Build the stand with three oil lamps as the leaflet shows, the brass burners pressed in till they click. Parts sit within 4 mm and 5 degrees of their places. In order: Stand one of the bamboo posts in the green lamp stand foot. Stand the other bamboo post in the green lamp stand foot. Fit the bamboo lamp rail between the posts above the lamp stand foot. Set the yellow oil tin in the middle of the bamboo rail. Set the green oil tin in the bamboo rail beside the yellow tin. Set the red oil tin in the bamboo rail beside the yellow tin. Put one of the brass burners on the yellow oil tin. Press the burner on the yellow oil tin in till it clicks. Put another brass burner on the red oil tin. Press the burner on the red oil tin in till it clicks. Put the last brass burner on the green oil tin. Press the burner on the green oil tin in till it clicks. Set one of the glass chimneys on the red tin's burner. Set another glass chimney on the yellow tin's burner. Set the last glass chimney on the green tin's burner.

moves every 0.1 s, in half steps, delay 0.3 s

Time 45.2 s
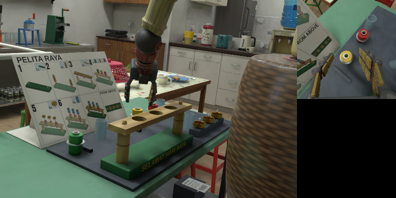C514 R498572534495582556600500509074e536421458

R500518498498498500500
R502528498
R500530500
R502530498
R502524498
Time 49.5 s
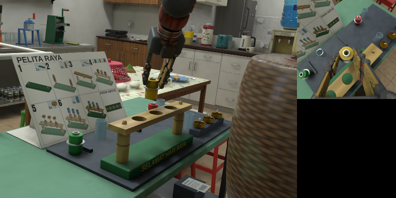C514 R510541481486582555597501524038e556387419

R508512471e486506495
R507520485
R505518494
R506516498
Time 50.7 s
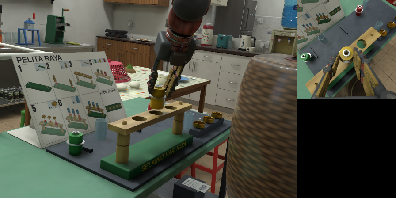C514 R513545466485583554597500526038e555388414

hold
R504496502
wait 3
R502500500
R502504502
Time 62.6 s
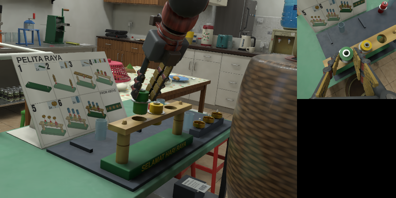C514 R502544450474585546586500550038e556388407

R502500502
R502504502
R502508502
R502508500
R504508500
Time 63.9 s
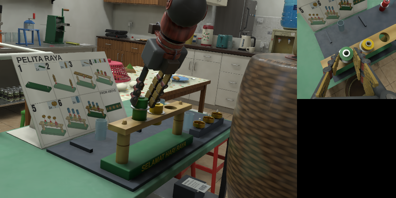C514 R502550450474585546586500550038e553392408

R504508500
R504508500
R502508500
R502508500
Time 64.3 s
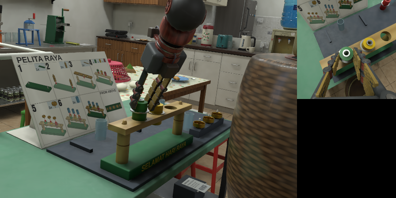C514 R502552450474585546586499550038e552394408

R504508500
R504508502
R502508502
R502508500
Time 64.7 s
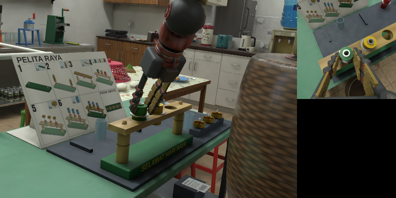C514 R502555450474585546586499550038e551396409

R504508500
R502504500
R504496500
hold
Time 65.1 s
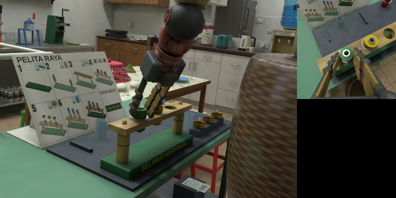C514 R502557450474585546586499550038e550399409

hold
hold
hold
hold
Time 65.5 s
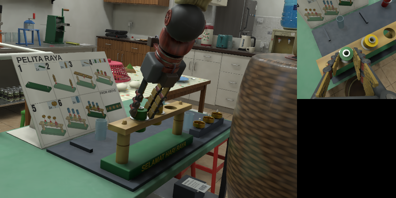C514 R502557450474585546586499550038e550398409

R502498500500500500524
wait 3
R502496502
hold
hold
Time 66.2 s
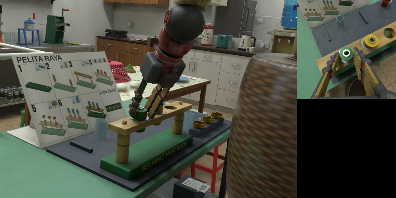C514 R502557450474585546586499550047e550399409

hold
hold
R502490500
R504478500
R504460506
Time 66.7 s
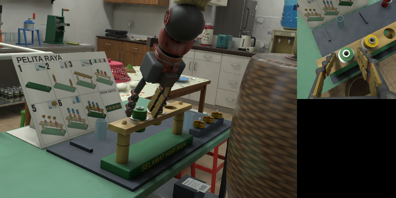C514 R501557450474585546586499550062e550398409

R505444514
R507444536500502500500
R509456559500504500500
R511478583500508500500
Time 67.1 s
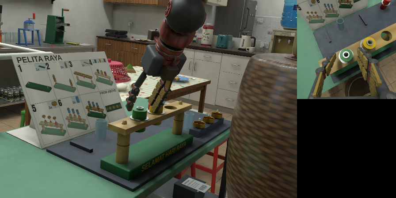C514 R502551451474585546586499550062e552395409

R510496599502512500500
R513510605502516500500
R513518605504516502500
R515522605504518502500
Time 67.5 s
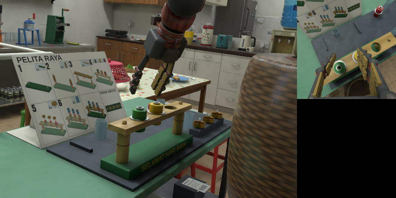C514 R503544465475585547588500547062e556389413

R517524603504518502500
R515524603504518502500
R515526603504518500500
R513526605502516500500
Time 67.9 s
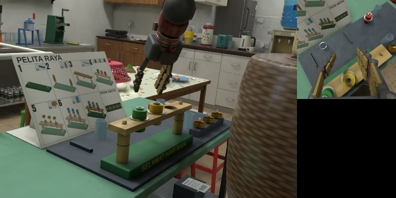C514 R506550490481584551594500535062e553396428

R513526605502516502500
R515524603504518502500
R515524601504518502500
R513524603504518502500
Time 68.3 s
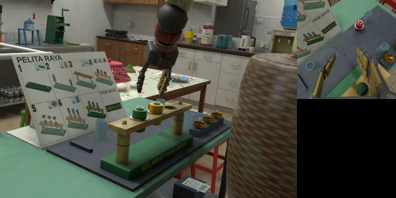C514 R508556513487584553597500523062e550404442

R513526603504516500500
R513526601504516500500
R511526601502514502500
R509524588502510502500
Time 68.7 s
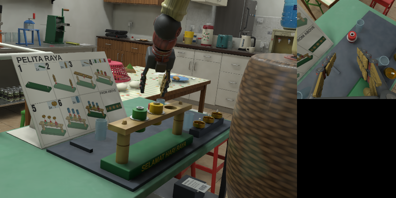C514 R511561535494583556599500511062e546412456

R508522568502506500500
R505520540502504500500
R502516520
R501512506
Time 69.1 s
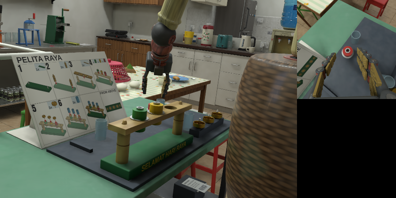C514 R513567554498582557600500503062e545420468

R500506500
R500504498
hold
hold
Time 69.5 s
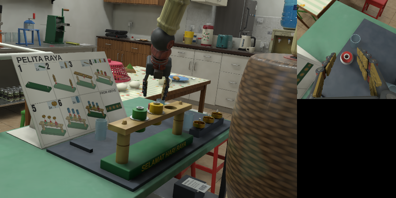C514 R513571557499582557600500502062e545424471

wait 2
R502496496
R502500496
R501516494
R501532494
R501540494
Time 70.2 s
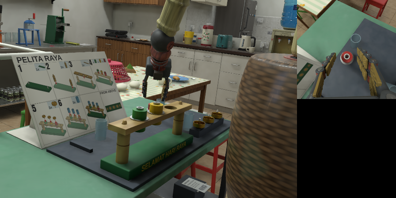C514 R513571557498582557600500502062e545425471

R502536496
R502526496
R502516496
hold
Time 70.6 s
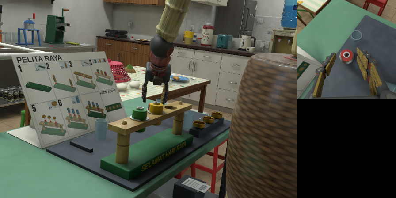C514 R513577557499582557600500502062e544430472

hold
hold
hold
hold
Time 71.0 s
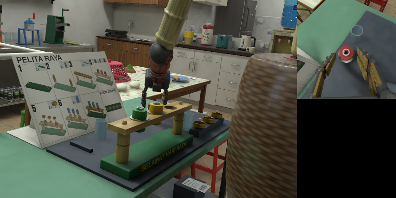C514 R513582557499582557600500502062e544434472

hold
R500496496
hold
R500496496
R500496496
hold
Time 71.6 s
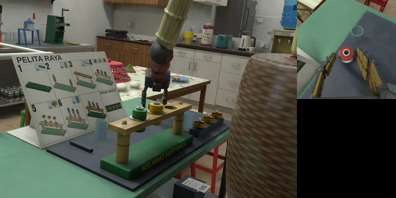C514 R513582557498582557600500502062e544434472

R502496498502498500469
R502496498
R502496496500500500500
hold
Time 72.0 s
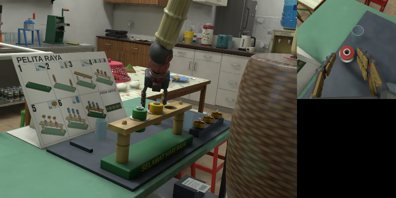C514 R513582556498582557600500503062e544434472

hold
hold
hold
hold
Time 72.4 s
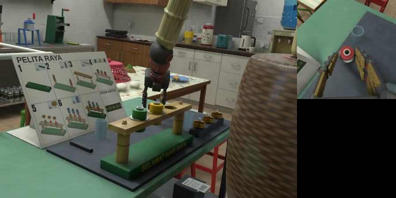C514 R513582556498582557600500503044e544434472

hold
hold
R502496498500500500490
R502486498
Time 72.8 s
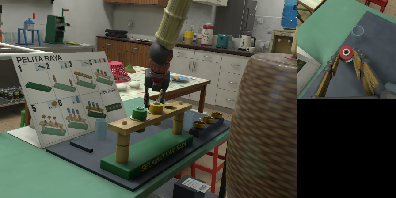C514 R513582556498582557600500503037e544434472

R502472498
R501450492
R504432482
R507420463
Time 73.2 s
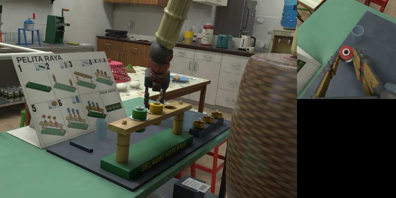C514 R513581556498582557600500503037e544432471

R511416443
R514424423500498500500
R514434410
R516448404
